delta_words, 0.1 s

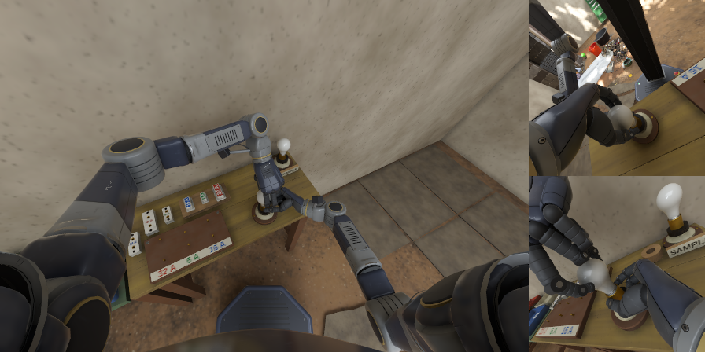R 4 669 332, -92 30 -24, -25 0 97, 14, tips 17 27 124, 18 66 125, 6 45 63, -10 43 56, -22 41 50. L 2 599 329, 0 100 0, -41 0 91, 48, tips 16 -13 124, 24 -76 125, 6 -76 125, -10 -42 56, -22 -41 51. Base. Head 0 55. Camera 737, 0 82 57, 100 0 0

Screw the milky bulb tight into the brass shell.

R right 1 down 5 tipright 1 close 14t500538483i504463481m500500500r500500500l500500500 L right 0 cw 6 close 15t500482498i499510499m500508498r500500500l500500500 B500500500 E501500
